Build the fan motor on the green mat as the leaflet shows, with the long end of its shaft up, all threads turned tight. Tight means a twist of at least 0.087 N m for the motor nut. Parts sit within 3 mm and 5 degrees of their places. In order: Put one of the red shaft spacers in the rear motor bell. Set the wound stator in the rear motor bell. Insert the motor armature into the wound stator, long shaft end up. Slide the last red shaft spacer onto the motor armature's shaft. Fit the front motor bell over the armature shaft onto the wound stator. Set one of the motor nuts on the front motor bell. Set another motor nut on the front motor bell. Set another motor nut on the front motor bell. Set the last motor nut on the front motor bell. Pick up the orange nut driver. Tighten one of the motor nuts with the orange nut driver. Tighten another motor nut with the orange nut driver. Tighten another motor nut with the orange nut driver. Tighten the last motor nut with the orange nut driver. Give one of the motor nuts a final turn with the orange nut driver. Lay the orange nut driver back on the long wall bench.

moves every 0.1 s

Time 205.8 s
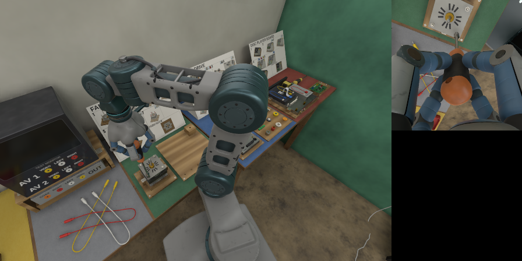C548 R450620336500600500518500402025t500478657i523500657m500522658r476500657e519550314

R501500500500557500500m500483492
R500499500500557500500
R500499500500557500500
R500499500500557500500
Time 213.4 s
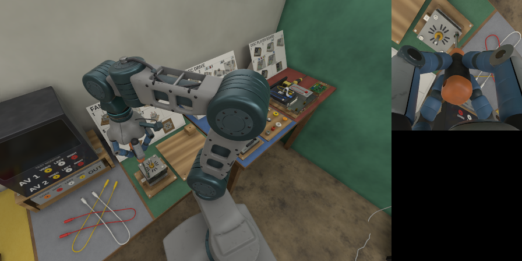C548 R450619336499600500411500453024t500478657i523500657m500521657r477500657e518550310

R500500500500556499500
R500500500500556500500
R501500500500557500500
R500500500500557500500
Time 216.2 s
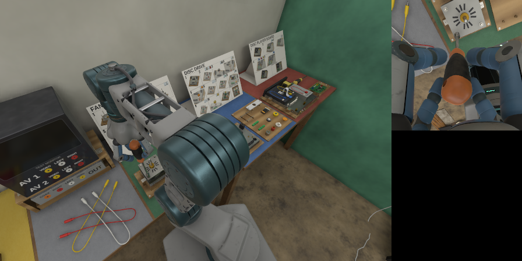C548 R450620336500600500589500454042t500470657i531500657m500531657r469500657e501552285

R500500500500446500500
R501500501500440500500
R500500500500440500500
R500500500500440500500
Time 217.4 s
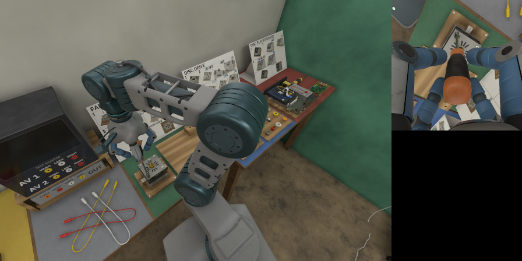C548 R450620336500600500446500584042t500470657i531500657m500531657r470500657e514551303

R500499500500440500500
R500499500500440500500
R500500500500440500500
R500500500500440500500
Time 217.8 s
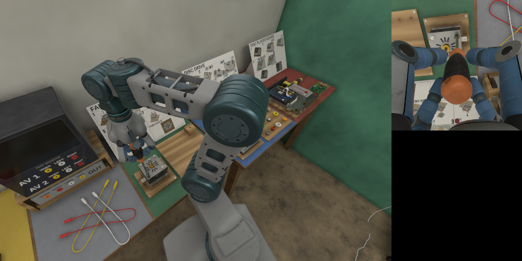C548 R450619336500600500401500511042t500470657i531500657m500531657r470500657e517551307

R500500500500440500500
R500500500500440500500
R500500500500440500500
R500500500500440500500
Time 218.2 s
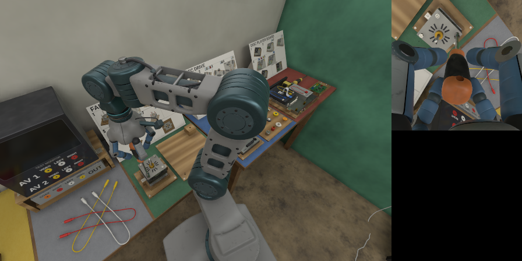C548 R450619336500600500429500430042t500470657i531500657m500531657r470500657e518550311

R500500500500440500500
R500500500500440500500
R500500500500440500500i498500499m500498499r502500499
R500500500500440500500t500504499i493500498m500492498r508500498
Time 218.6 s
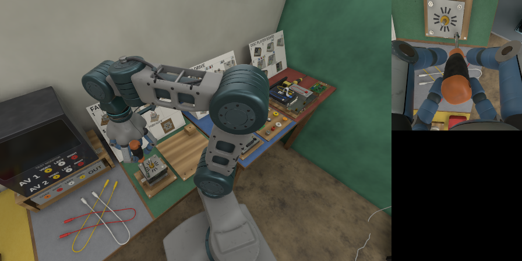C548 R450619336500600500510500401042t500470657i530500657m500531657r470500657e519550314

R500500500500453500500t500504500i496500500m500495500r505500500
R500500500500476500500
Rt500503501i498500501m500498501r503500501
Rt500504501i497500501m500496501r504500501
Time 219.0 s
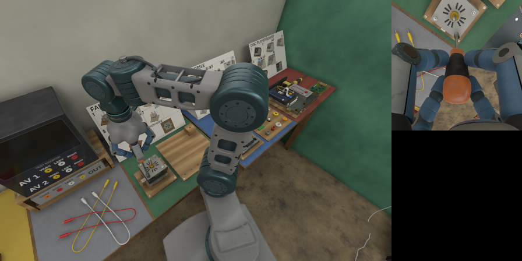C548 R450619336500600500551500414033t500474657i526500657m500526657r475500657e519550315

Rt500505500i496500500r505500500
Rt500502499i497500499m500497499r503500499
Rt500505497i492500496m500491495r509500495
R500500500500513500500t500509495i486500493m500485492r514500492
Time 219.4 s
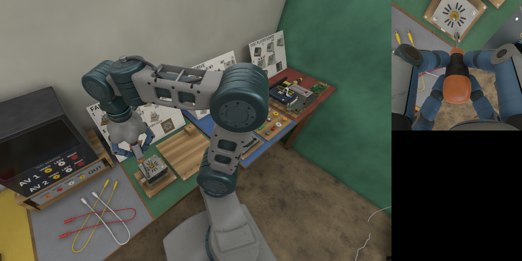C548 R450619336500600500549500413030t500475657i525500657m500524657r477500657e519550314

R500500500500536500500t500510495i485500493r515500492
R500499500500553500500r514500493
R500499500500559500500
R500499500500560500500i486500494
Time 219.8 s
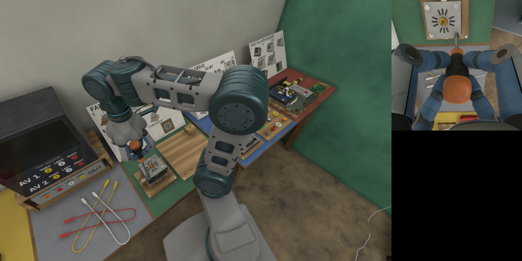C548 R450619336500600500475500403029t500476657i524500657m500524657r477500657e519550313

R500499500500560500500
R500499500500560500500
R500499500500559500500
R500499500500559500500
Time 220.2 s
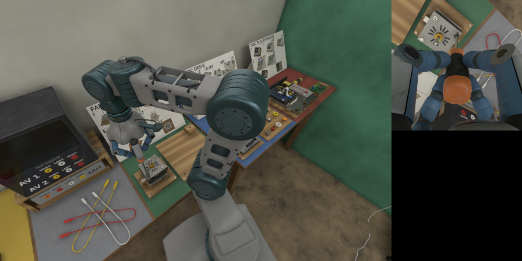C548 R450619336500600500410500457029t500476657i524500657m500524657r477500657e518550310

R501499500500559500500
R500499500500560500500
R500499500500560500500
R500500500500559500500
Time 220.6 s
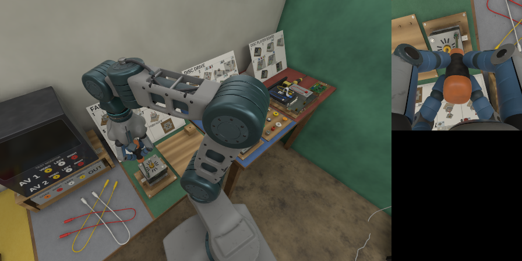C548 R450619336500600500410500543029t500476657i524500657m500524657r477500657e516551306

R500499500500559500500
R500499500500559500500
R501500500500559499500
R501500500500560500500
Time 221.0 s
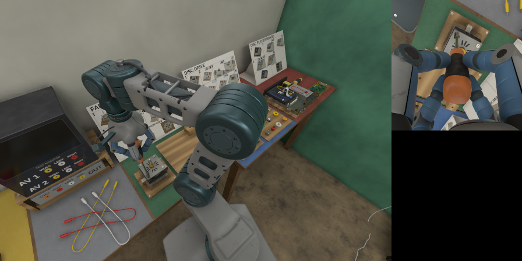C548 R450619336500600500475500597029t500476657i524500657m500524657r477500657e514551301

R500499500500560500500
R500499500500559500500
R500500500500559500500e493501489
R500499500500560500500
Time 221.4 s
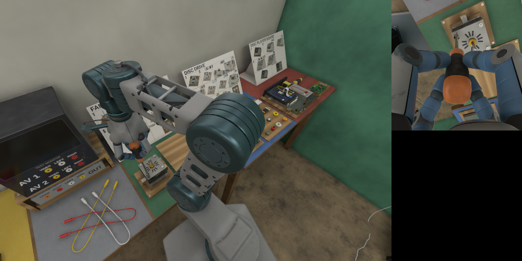C548 R450619336500600500559500581029t500476657i524500657m500524657r477500657e510552296

R501499500500560500500
R500500500500559500500
R500499500500560500500
R500499500500560500500
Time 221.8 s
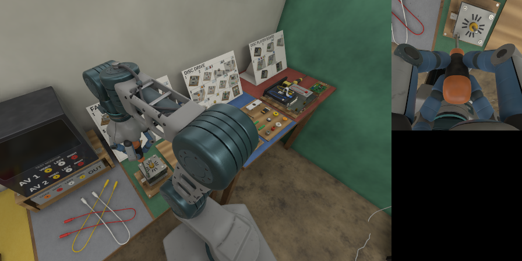C548 R450619336500600500600500507029t500476657i524500657m500524657r477500657e506552290

R500499500500560500500
R500499500500548499500
R500500500500525499500
hold
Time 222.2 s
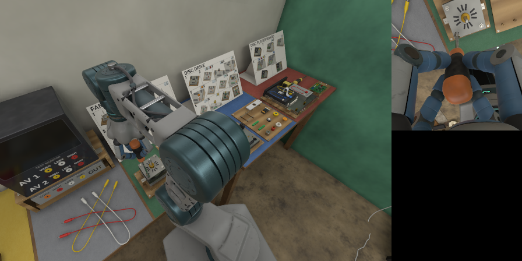C548 R450619336500600500589500455029t500476656i524500657m500524657r479500656e502552286

Rt500508497m500485493r511500495
hold
R500500500500495500500
R500500500500484500500
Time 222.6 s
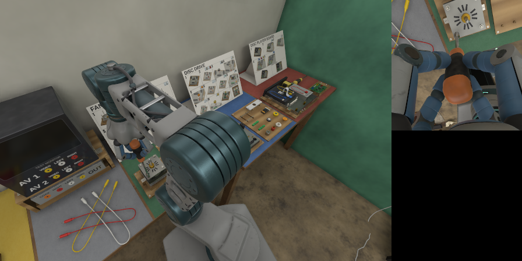C548 R450619336500600500592500461029t500476656i524500657m500524657r479500656e502552286

R500500500500482500500
R500500500500490500500
R500499500
Rt500506498i488501494m501487494r508501497
Rt500504498i490501495m501489495r506501498
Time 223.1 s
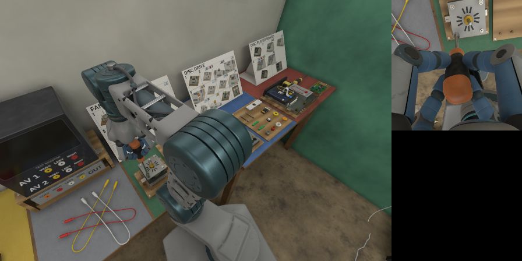C548 R450619336500600500596500474029t500476657i524500657m500524657r479500656e503552287

R501497500t500509496i484501492m501483492r512501495
R501492500t500514494i477501488m501475487r520501490
R500491500t500514493i476501487m501475486r520501489
R500494500i476501487m501475486
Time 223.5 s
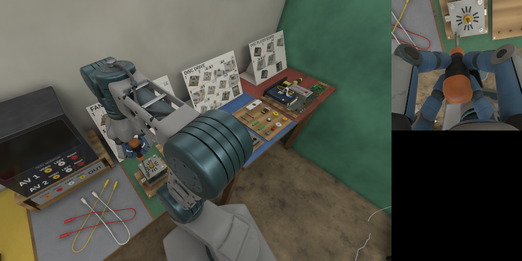C548 R450617336500600500596500473028t500477656i524500657m500524657r479500656e503552287

R501497502500487500500t500515493i475501486m501473485r521501489
R504498505500464500500t500517491i472501483m501470482r524501486e511500511
R507499508500448500500t500519491i469501481m501467480r527501484e515500516
R509499509500443500500t500520489i467501479m501466478r529501482e515500516
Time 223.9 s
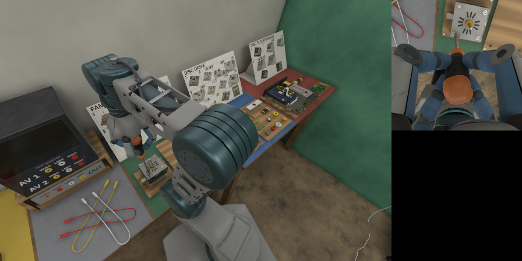C548 R452616338500600500598500518027t500477656i523500656m500523657r480500656e506552291

R508499508499442500500t500520490m501466479r529501483e513500515
R507499508499442500500i467501480m501466479r528501483
R507500508499442500500i467501479m501466478r528501483
R508500508500442501500i467501479m501466478r528501483
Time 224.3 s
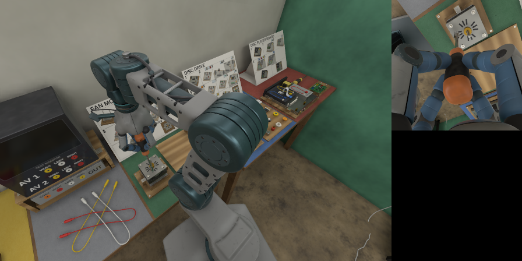C548 R455616341500600500551500586027t500477656i523500656m500523657r480500656e512552297

R508499508500442501500i467501479m502466478r528501483
R507499508500442500500i467501479m502466478r528501483
R506499508500442500500i467501479m502466478r528501483
R505499508500442500500i467501479m502466478r528501483
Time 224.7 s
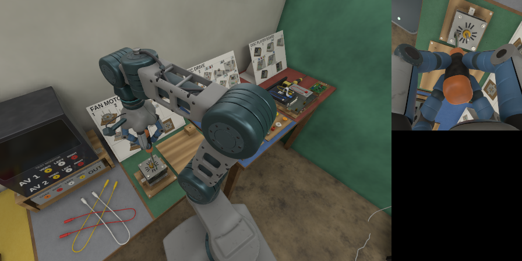C548 R458616344500600500468500595027t500477656i523500656m500523657r480500656e517551302

R504499509500442500500i467501479m502466478r528501483
R502500509500442500500i467501479m502466478r528501483
R500500508500442500500i467501479m502466478r528501483
R499500508500442500500i467501479m502466478r528501483
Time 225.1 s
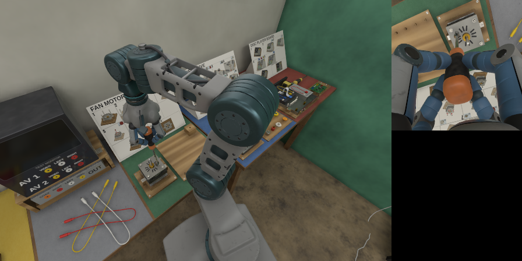C548 R459616348500600500407500537027t500477656i523500656m500523657r480500656e519551308

R498500509500442500500i467501479m502466478r528501483
R496500509500442500500i467501479m502466478r528501483
R495499509500442500500i467501479m502466478r528501483
R495499509501442500500i467501479m502466478r528501483
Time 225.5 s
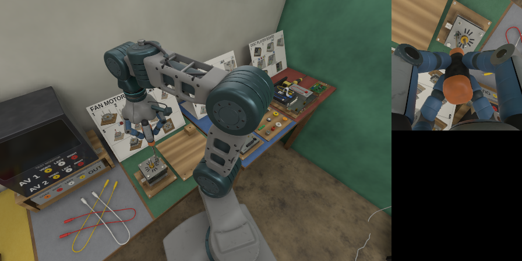C548 R458616352500600499411500454027t500477656i523500656m500523657r480500656e518550313

R495500509501442500500i467501479m502466478r528502483
R495500509500442500500i467501479m502466478r528502483
R494500509500442500500i467502479m503466478r528502483
R495500509500442501500i467502479m503466478r528502483
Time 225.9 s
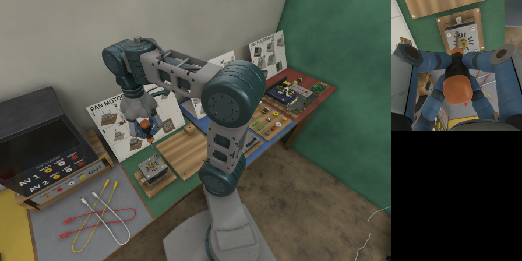C548 R455616356500600500477500403027t500477656i523500656m500523657r480500656e516550318

R495500509500442501500i467502479m503466478r528502483
R495499509500442500500i467502478m503466477r528502483
R495500507500455500500i467502478m503466477r528502483
R498502503500478500500i467502479m503466478r528502484
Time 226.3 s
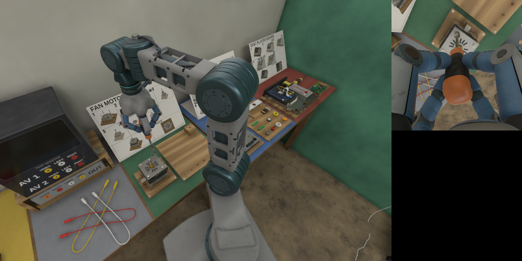C548 R453616359501600499553499415027t500477656i523500656m500523656r480500656e514550321

R500502501i467502479m503466478r528502484
R500500500501500501500i467502479m503466478r527502484
Rt501519490i467502478m503466477r528502483
R501500500500500500500i467502478m503465477r527502483
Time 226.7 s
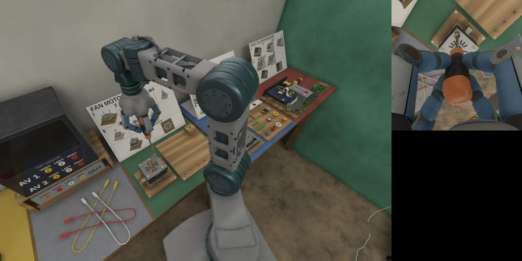C548 R453616360500600500557500418027t500477656i523500656m500523656r480500656e514551321

Ri467502479m503465478r527502484
R500500500i467502479m503466478r527502484
R499500499i467502479m503466478r527502484
R499501497i467502478m503465477r527502483
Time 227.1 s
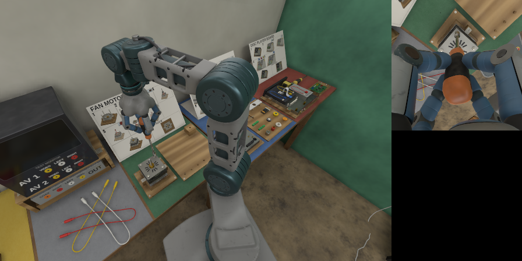C548 R453617360500600500557500418027t500477656i523500656m500523656r480500656e514551321

Ri467502478m503465477r527502483
R500501498i467502479m503465478r527502484
R500501499i467502478m503466478r527502484
R500502500i467502478m503466477r527502484
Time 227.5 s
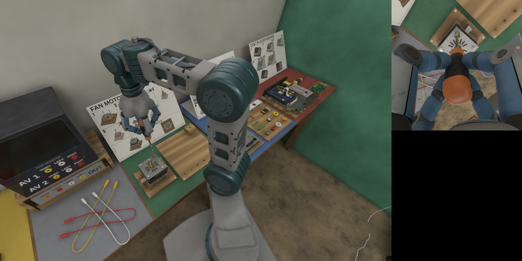C548 R453617359500600500557500418027t500477656i523500656m500523656r480500656e514550321

R500502500t501519491i466502478m503465477r527502484
R500502500t501519491i466502478m503466478r527502484
Rt501519491i466502478m503466478r527502484
Rt501519491i467502478m503466478r527502484
Ri467502478m503466477r527502484
R500501501t501519491i466502478m503466478r527502485
R500498501t501519491i466502478m503466478r527502485
